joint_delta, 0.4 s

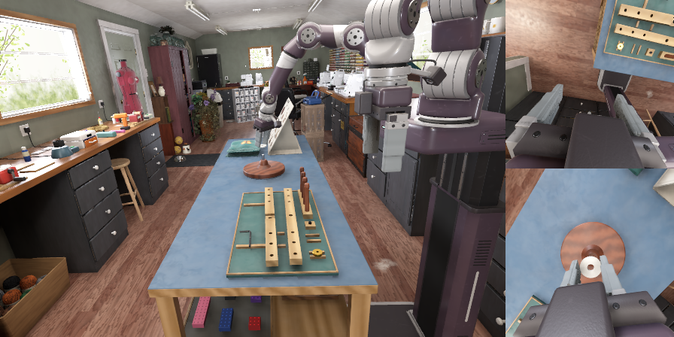R joints 20 43 27 77 -24 18 44, 528 -383 146, 21 -21 -95, -67 -74 1, 38. L joints 42 9 7 126 0 37 -42, 281 386 314, 0 0 -100, 0 -100 0, 94. Torso joints 870. Base. Camera 472 894 484, 8 -94 -34, -100 -6 -7

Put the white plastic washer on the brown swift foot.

R505537526469465461535490 L501500500500500500499500 B500500500
